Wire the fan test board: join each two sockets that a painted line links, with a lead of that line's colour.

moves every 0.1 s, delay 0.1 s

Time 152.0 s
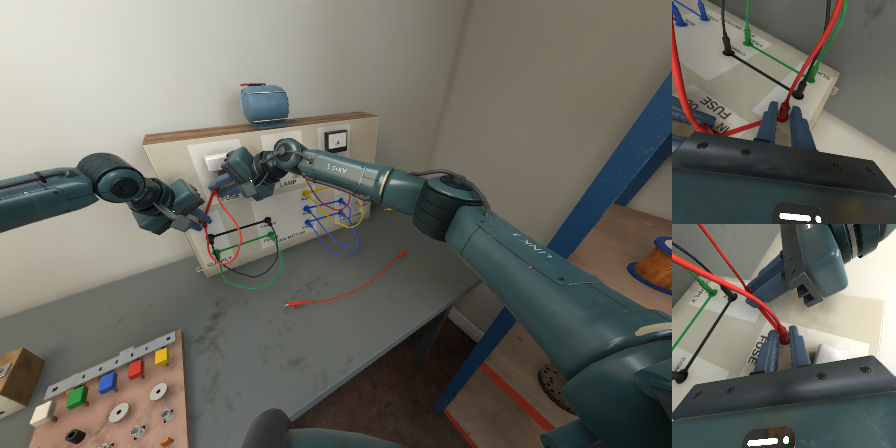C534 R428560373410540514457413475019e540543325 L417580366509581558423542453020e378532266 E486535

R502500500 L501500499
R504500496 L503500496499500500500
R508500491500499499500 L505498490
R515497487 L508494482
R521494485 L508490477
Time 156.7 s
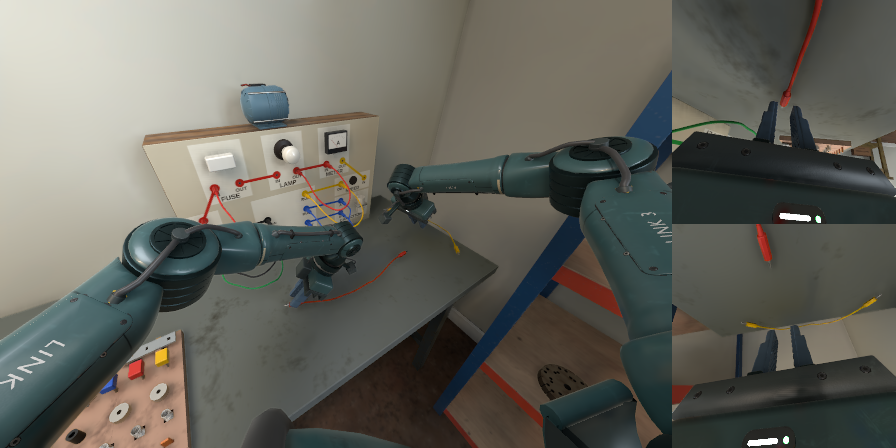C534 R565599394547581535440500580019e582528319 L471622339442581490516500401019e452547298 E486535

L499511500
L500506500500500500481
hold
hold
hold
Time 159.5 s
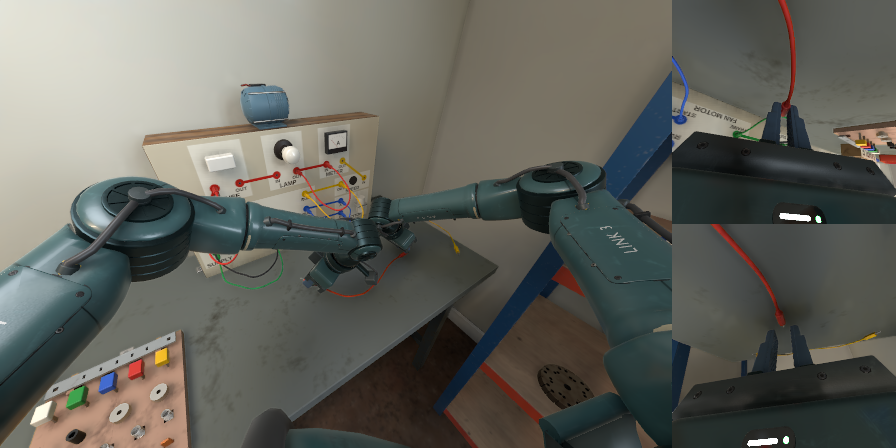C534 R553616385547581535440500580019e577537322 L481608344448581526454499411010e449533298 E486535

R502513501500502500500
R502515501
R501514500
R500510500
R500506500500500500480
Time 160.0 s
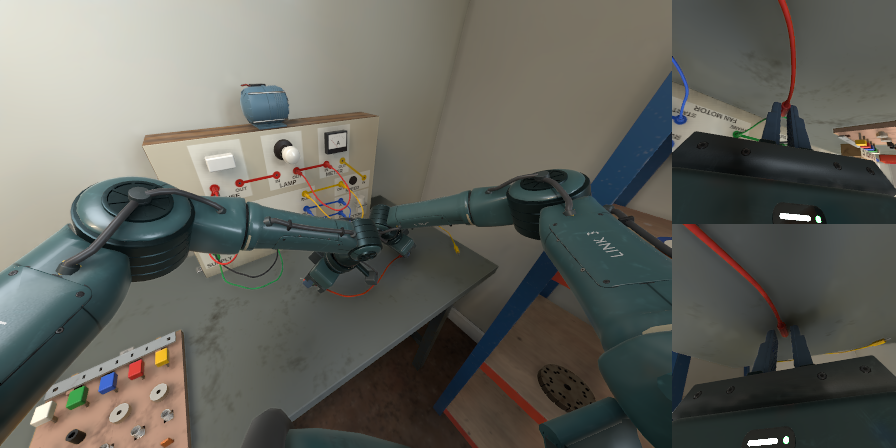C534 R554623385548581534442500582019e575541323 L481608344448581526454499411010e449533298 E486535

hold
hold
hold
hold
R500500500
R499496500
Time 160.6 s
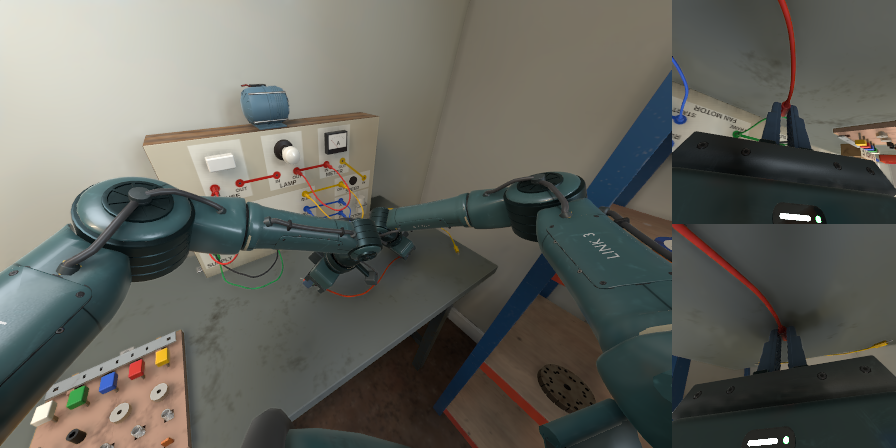C534 R554623385548581534442500582010e575541323 L481608344448581526454499411010e449533298 E486535

R498485499
R497472497 L500498500501501500500
R495461493 L499495500501502499500
R494455490 L497492500501503499500
R493451485 L495488500501505499500
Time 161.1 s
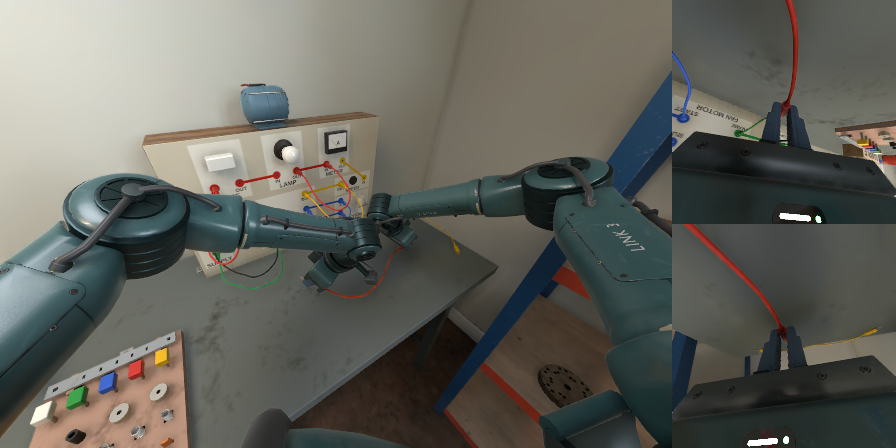C534 R551605382548581534442500581010e579533321 L481605344449581529451501413010e447531298 E486535

R493450480499499499500 L494484500502507499500
R492450477498496498500 L493479501503508499500
R492450476497491497500e510471488 L493478501502509499500
R492448476494484495500 L493478501502509498500
R492449475492478492500 L492478500502509498500
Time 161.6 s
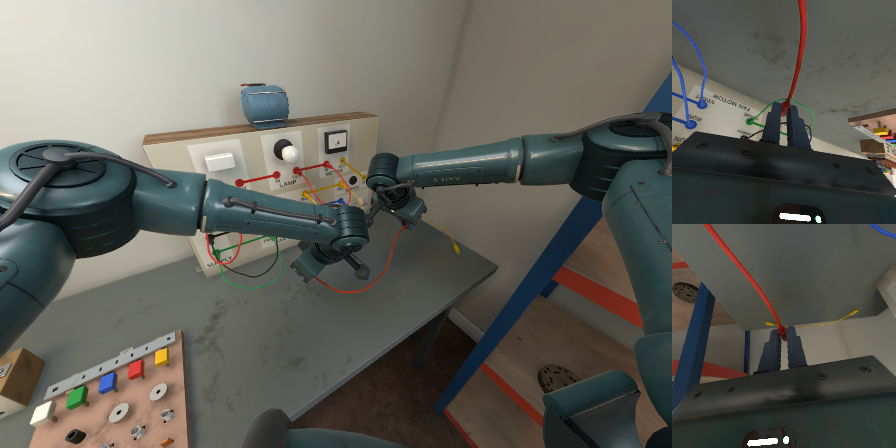C534 R547580371546581537431506572010e585518315 L477595345456581539439505421010e437522297 E486535

R491450476492473489500 L492478500503509498500e480480492
R490452478492470488500 L492478501503509498500e480481491
R489457482493469486500 L491479503502509498500e479484491
R487464487495468485500 L490480505502509498500
R483471494496468485500 L489481506502509498500
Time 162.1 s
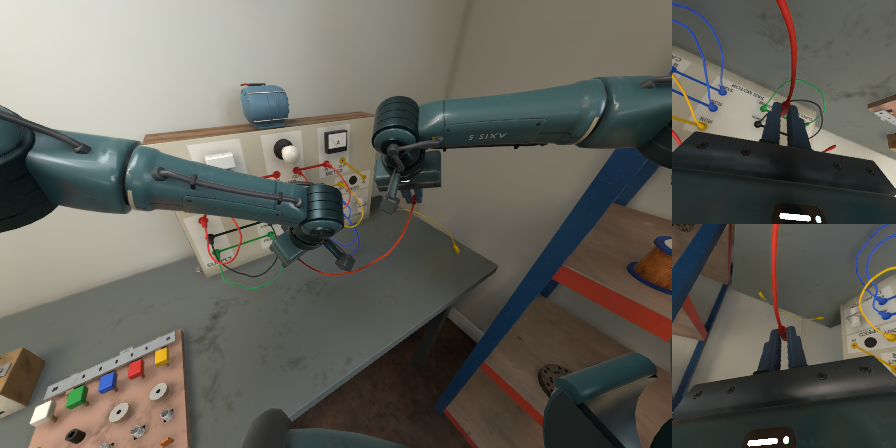C534 R541556360540576550409532525010e589507307 L473584346467580549427511432010e425513292 E486535

R481476498498468485500 L488482507502509498500
R479481502500468485500 L487483509502509498500
R478485505502468485500 L487483510502509498500
R477491510503471487500 L486483511501507498500
R474497514504474489500e495497501 L485484513501506499500
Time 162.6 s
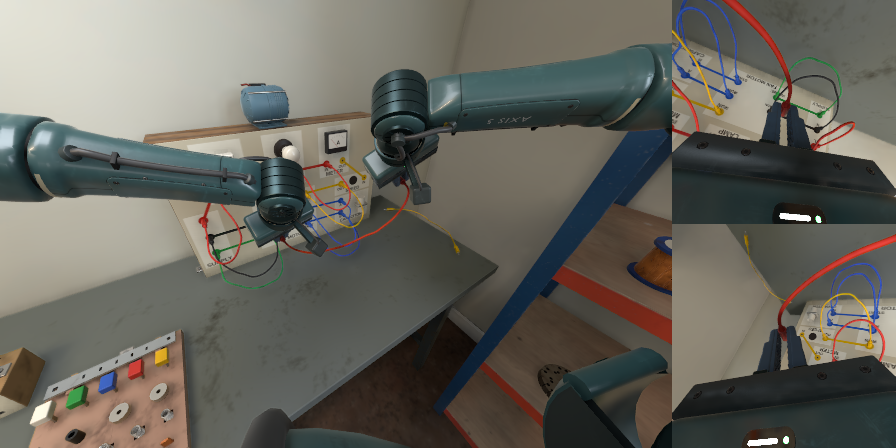C534 R528546363523566572424558471010e589503305 L465574352479580556417517446010e413510287 E486535

R471505520504480492500 L484486515501504499500
R469510525503486494500 L483487516
R468514528501492497500 L482488517e493497495
R468515529 L482488517
R468515529 L482487518
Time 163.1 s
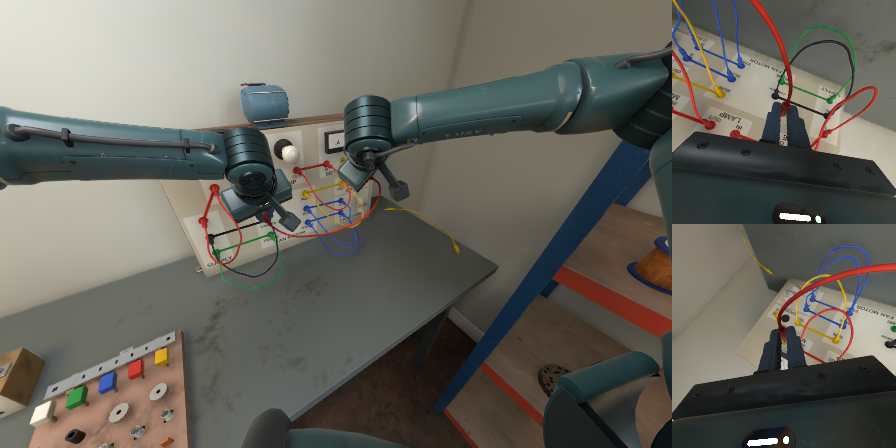C534 R514552375514562577435564460009e577504312 L457568359481580557416517448010e407509284 E486535

R468516528 L481488519
R469515527 L480488520
R472513525 L481489521
R479510519 L483492520
R486507513 L486495517e501501501
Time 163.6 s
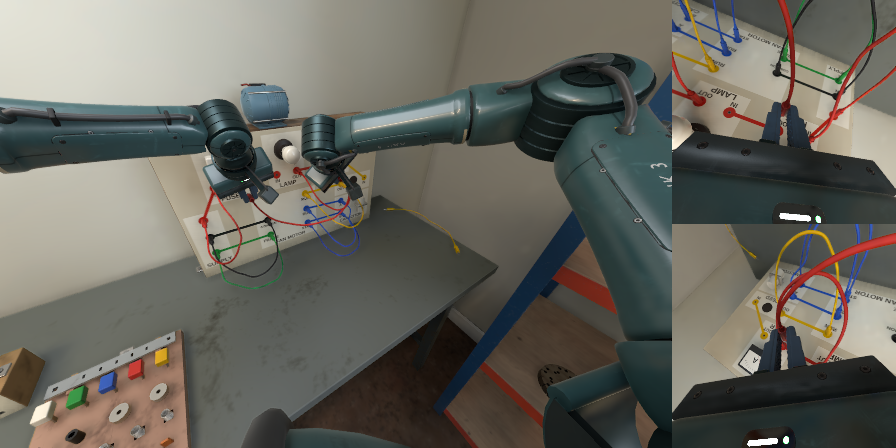C534 R498559390514562577435565460009e559510319 L446562371481580557416517448010e406511284 E486535

R492504507 L491497512
R497501503 L495498507
L498499503
L500499501
hold
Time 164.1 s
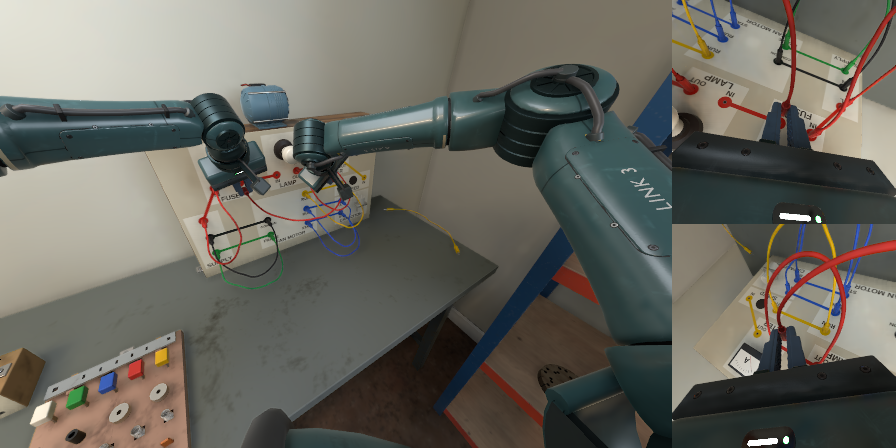C534 R497560391514562577435564460009e557511320 L444561374481580557416517448010e407511284 E486535

L500500500
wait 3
L499499501
L497498502500501499500
L495497504
L493498507
L493499510
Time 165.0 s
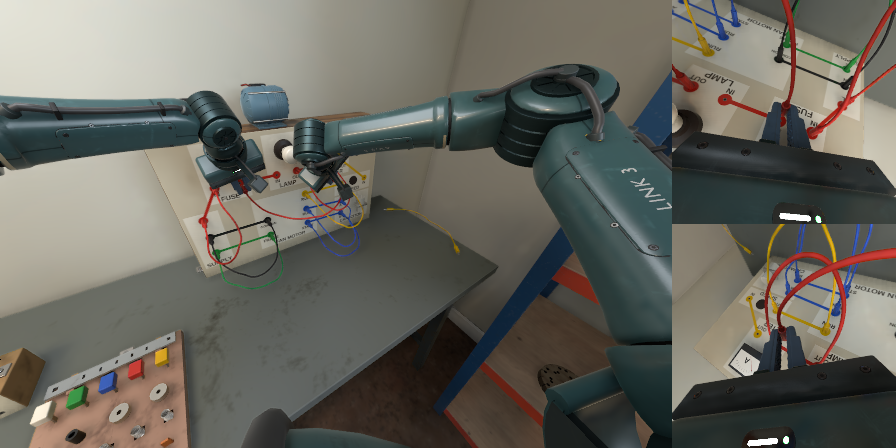C534 R497560391514562577435564460009e557511320 L442560376482580557416518449010e406512284 E486535

L493500512
L492500513
L491501512501500501500
R499501501 L489501513502499502500
L488502513503499502500
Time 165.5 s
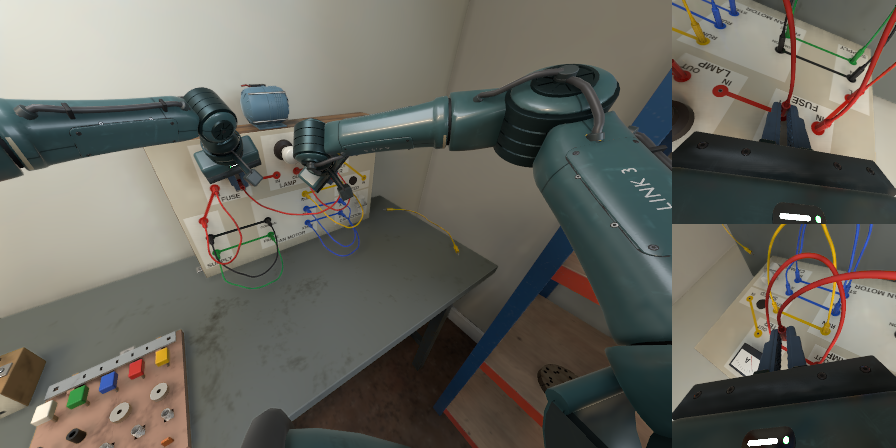C534 R497559391514562577435564460009e556511320 L439560380482580557416517449010e408514287 E486535

L488502513504499502500
L488502512
hold
hold
L490502510
L492501508502499501500
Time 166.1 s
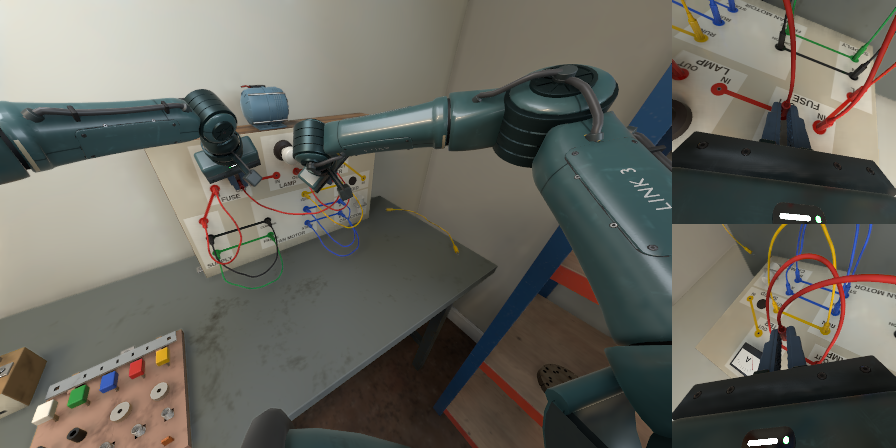C534 R496559391514562577435564460009e556511320 L439560381482580557416517449010e407515287 E486535

L495501504
L499500500501499500500
L500500499500500500500
L501500499e502496499
hold
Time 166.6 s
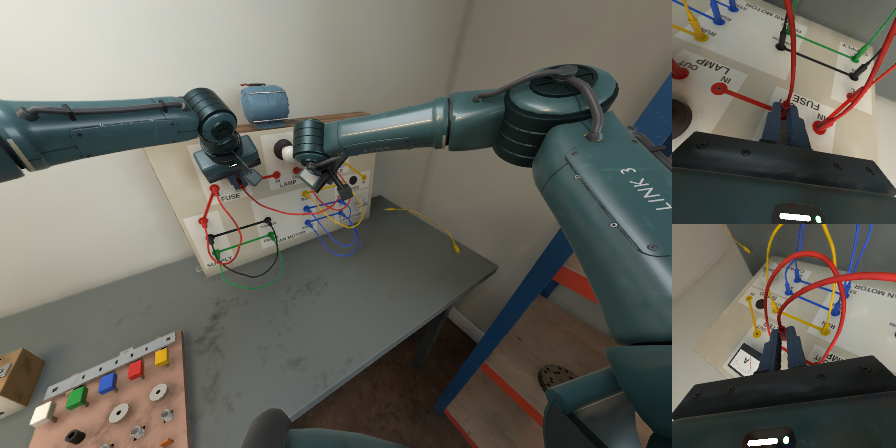C534 R496560391514562577435564460009e557511320 L439560380482580557416518449010e407513286 E486535

L501500498
hold
hold
L500499499500500500500
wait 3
L500500500
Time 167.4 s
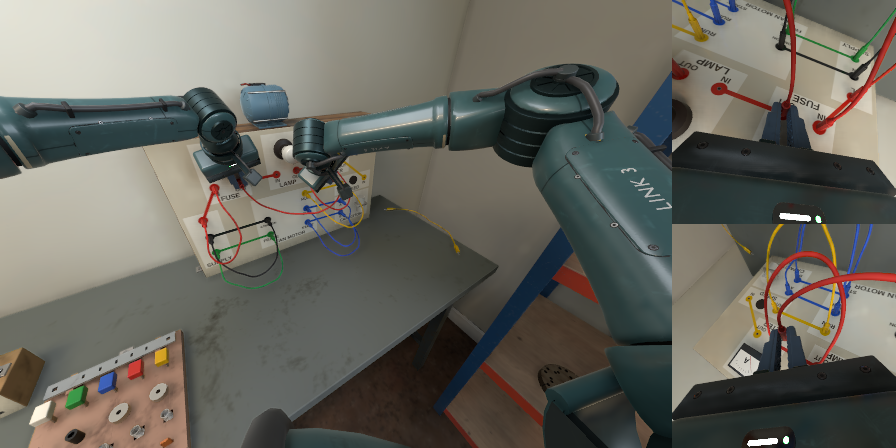C534 R496560391514562577435564460010e557511320 L439560380482580558416518449010e408513286 E486535

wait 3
L500500500500500500510
L500500500500500500509
hold
L501500498
L503500495
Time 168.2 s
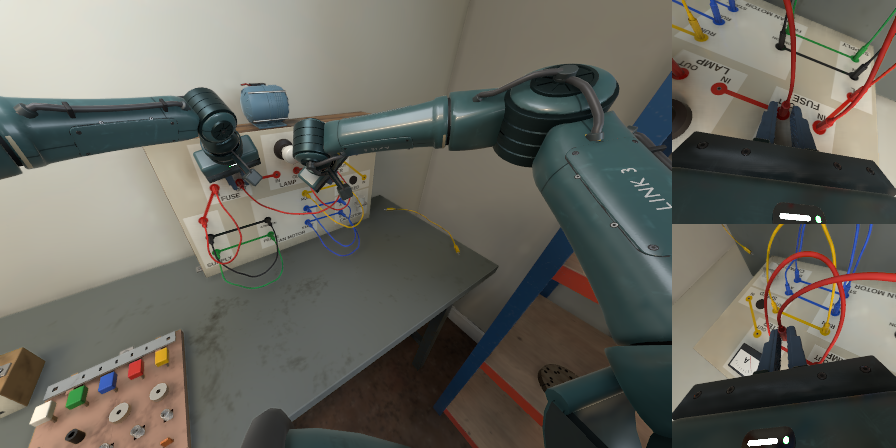C534 R496560391514562577435564460010e557511320 L439560380482580558416518449019e408513286 E486535

L507496488
L510492481
L510487479
R500499499 L508484480
R501495493 L504485482499500500500
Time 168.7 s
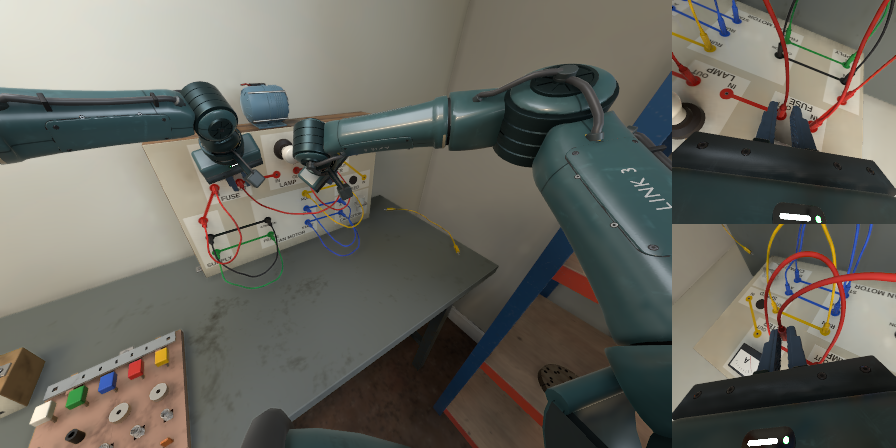C534 R496560391514562577435564460010e557511320 L444555371482580558416518449019e405509282 E486535

R502489485 L498489484
R502477471 L492492479e487490485
R502466455 L488492470
R503458444 L484491461
R502457440500500499500 L482492458
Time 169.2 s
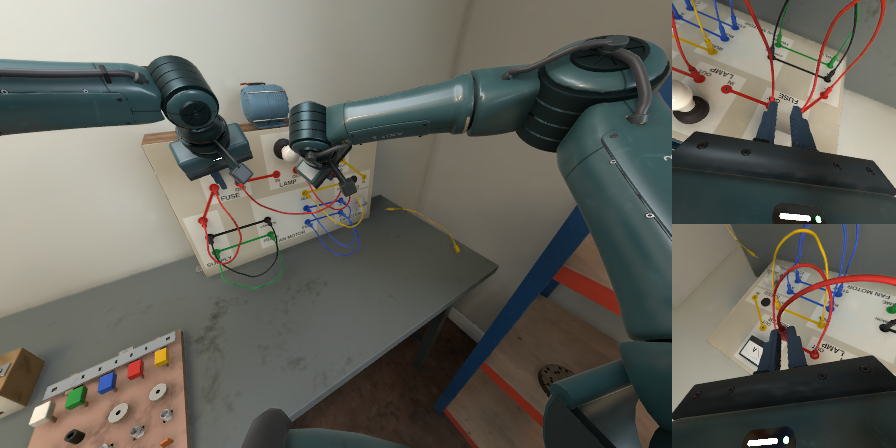C534 R497548376514562577435564460010e562501314 L440550360482580557416518449019e396504272 E486535

R498462447 L482496460
R494472458 L484500463
R489484473 L487504469e482500477
R485493485 L490507475e486500480
R481501496 L492511479
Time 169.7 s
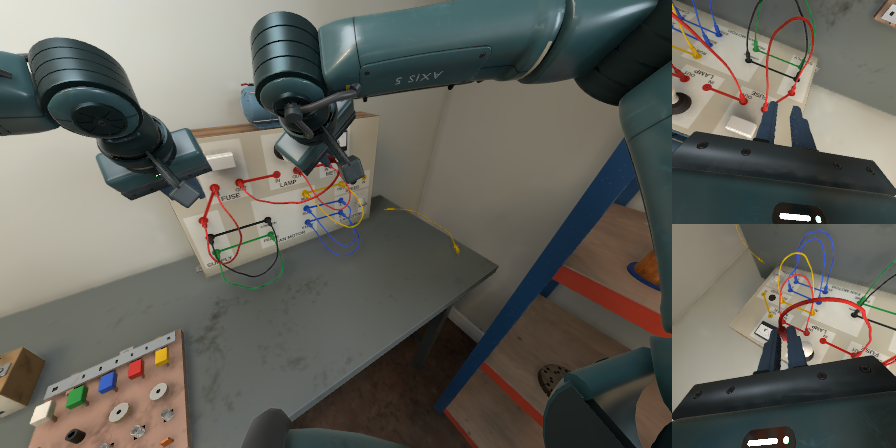C534 R494533354514562577435565460010e560492308 L432549340482580558416518449019e384504259 E486535

R478508505 L493514482500499500500
R473519518 L496517487
R469530533 L499521493
R464540547 L501524499
R462544556 L502525502
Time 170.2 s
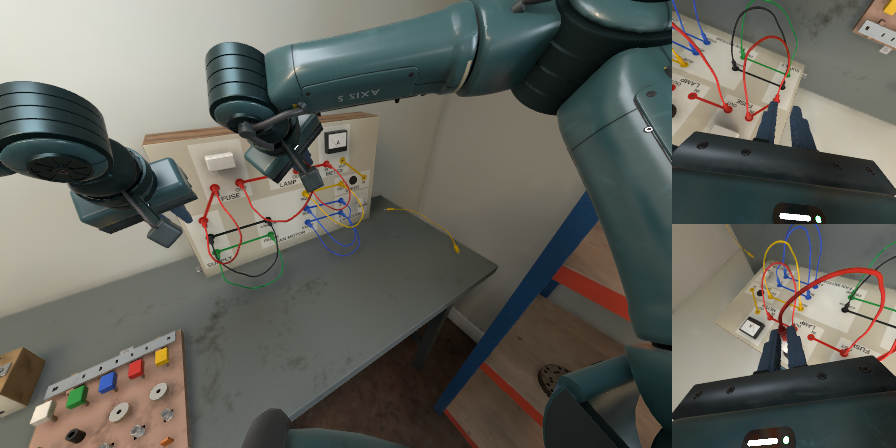C534 R478545366515562577435565460010e544500313 L430559333482580558416518448019e380508256 E486535

R464541554501499501500 L503523503
R471532546 L503517504
R480520532 L502510503
R489510519 L501505501
R495503509
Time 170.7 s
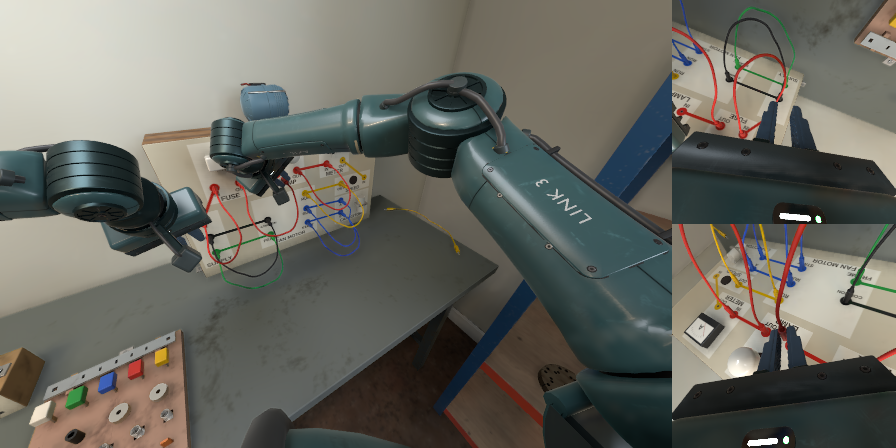C534 R465559387514562577435565460010e527515317 L431567334482580557416518448019e380511260 E486535

R498500503500499500500
hold
R500500500
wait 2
R500499500500501500500
R500499501
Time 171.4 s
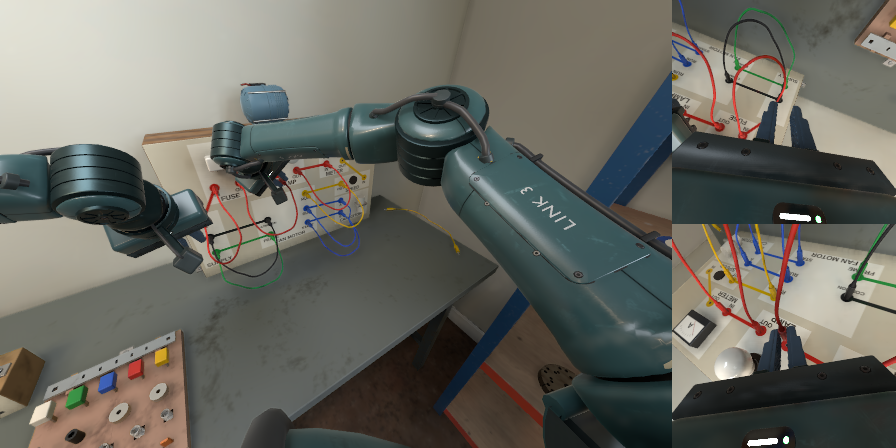C534 R465559387514562578435565460010e526515317 L431567334482580557416518449019e380511260 E486535

R498498503499502500500
R497498504
R495499507499501499500
R494500510
R493500511500500500500
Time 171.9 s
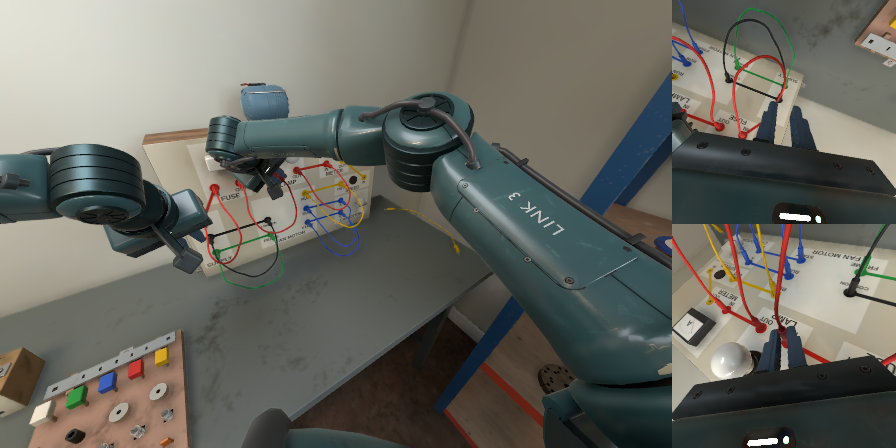C534 R463559391516563576435564461010e521518316 L431567334482580557416518448019e380511260 E486535

R493500512
R493501513502499501500
R493502514503498501500
R493502515504497502500
R493502516
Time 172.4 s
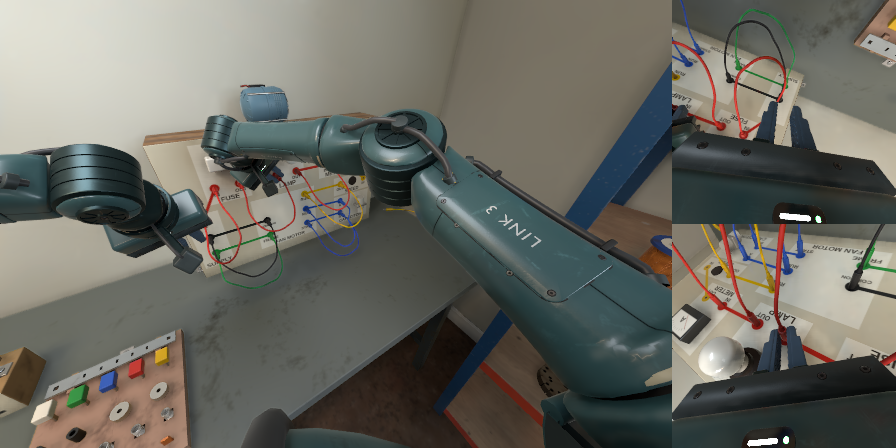C534 R461559394517563576434565461010e516521315 L431567335481580558416518449019e380512261 E486535

R493502515503497502500
hold
hold
R495502511
R496501509502498501500
R499501505
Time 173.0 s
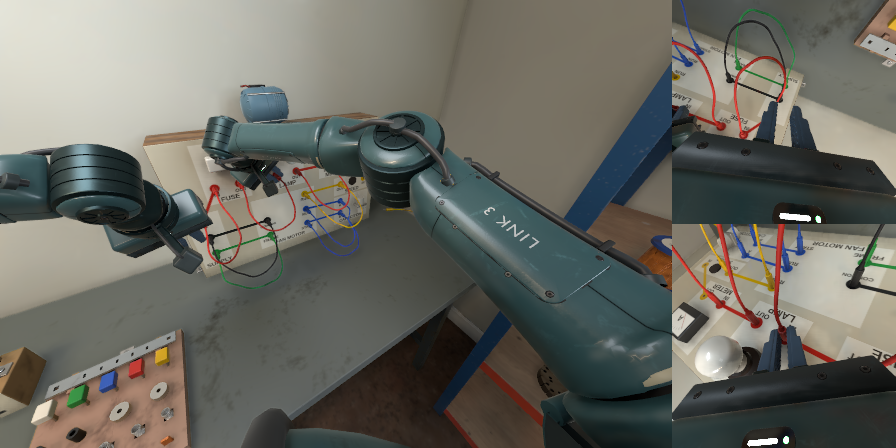C534 R461559394516562577434565461010e516521315 L431567335481580558416518449019e380512260 E486535

R501500501501499501500
R501500499500500500500
R501500499
R501500499
hold
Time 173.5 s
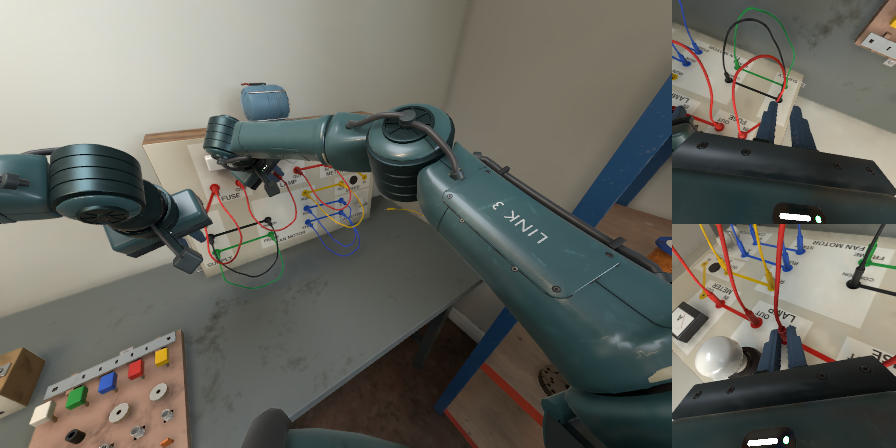C534 R461559393515562577435565461010e519520315 L431567334482580557416518448019e380511260 E486535

hold
R500500500500500500500
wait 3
R501500499500500500510
R501500499500500500509
hold
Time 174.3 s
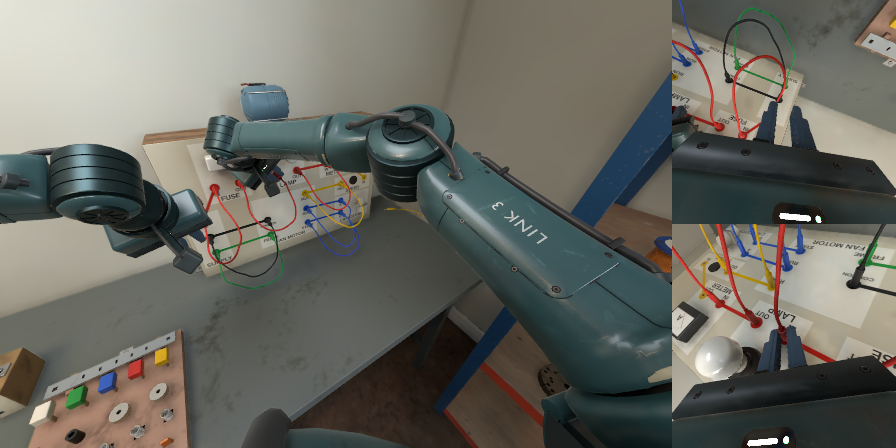C534 R461559393515562577435565461017e519519315 L431567334482580557416518448019e380511260 E486535

hold
R501500499
R503499496
R505498491
R507495482499501500500
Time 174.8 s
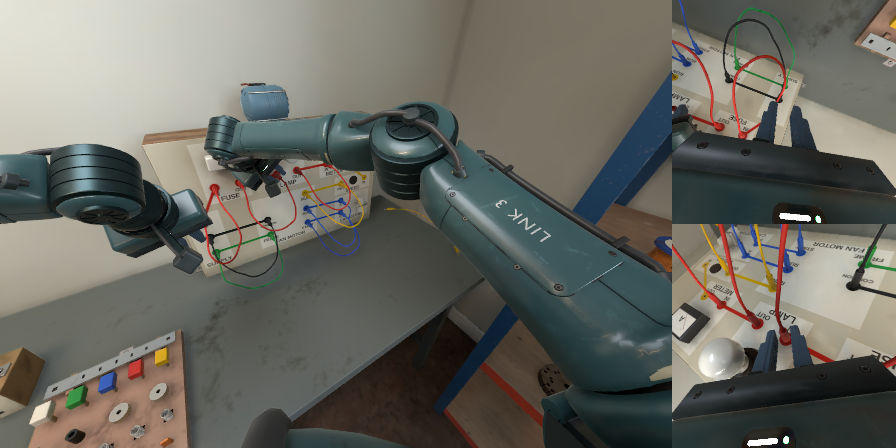C534 R462559392515562577435565461019e521518316 L431567334482580557416518449019e380511260 E486535

R507491476
R504488476
R502488479500500501500 L501498499
R504490483498501504500 L503496498500501500500
R510493483495503508500 L505493497501503499500
